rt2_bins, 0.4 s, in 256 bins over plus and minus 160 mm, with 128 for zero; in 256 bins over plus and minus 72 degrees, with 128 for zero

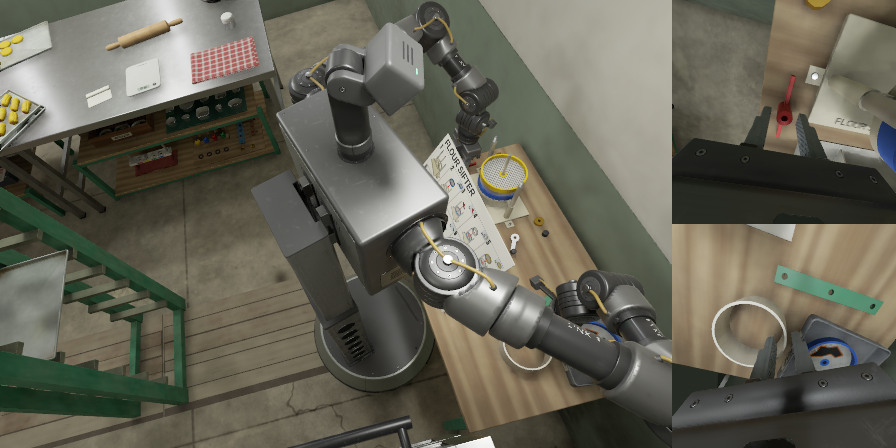R 335 -399 95, 0 0 -100, 96 26 0, 22. L 506 161 41, 0 0 -100, -25 -97 0, 36. Base. Camera -109 -432 1154, 10 48 -87, 87 -46 -15

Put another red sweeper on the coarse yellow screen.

0 128 128 128 128 128 128 203 128 128 122 128 128 128 255 128 128 128
